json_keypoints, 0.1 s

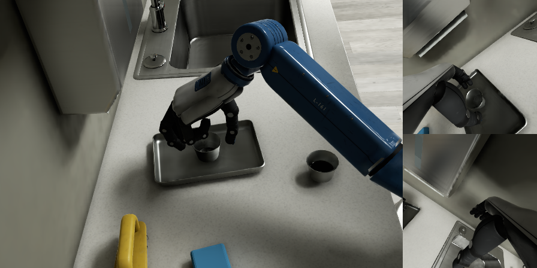R 824 -124 315, 0 0 -100, 100 0 0, 136, tips 21 -15 175, 30 148 177, 6 149 178, -18 150 173, -40 147 146. L 803 183 59, 0 0 -100, -100 0 0, 86, tips 21 -13 176, 34 -120 178, 9 -121 178, -14 -57 94, -30 -55 85. Camera 698 945 771, 11 -73 -67, -99 -5 -11
{"right": {"points": [824.5, -123.4, 435.3, 746.1, -123.6, 315.4, 902.4, -123.5, 315.1], "thumb": [21.2, -15.5, 175.3], "index": [29.9, 148.4, 177.0], "middle": [5.6, 149.1, 178.0], "ring": [-17.8, 149.7, 172.7], "little": [-39.9, 147.0, 145.9]}, "left": {"points": [803.5, 183.1, 179.5, 750.2, 183.0, 59.6, 856.6, 183.1, 59.4], "thumb": [21.1, -12.8, 176.4], "index": [33.8, -120.4, 178.1], "middle": [9.0, -120.5, 178.3], "ring": [-14.1, -57.2, 93.8], "little": [-30.0, -55.4, 84.7]}}

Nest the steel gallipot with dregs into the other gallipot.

{"right": {"points": [824.0, -123.4, 435.6, 745.7, -123.6, 315.6, 902.0, -123.5, 315.5]}, "left": {"points": [791.3, 187.2, 213.1, 733.4, 187.1, 93.2, 848.8, 187.2, 93.0], "thumb": [21.1, -7.3, 176.4], "index": [33.8, -124.1, 178.0], "middle": [9.0, -124.3, 178.3], "ring": [-14.2, -57.3, 94.0], "little": [-30.0, -55.5, 84.0]}}
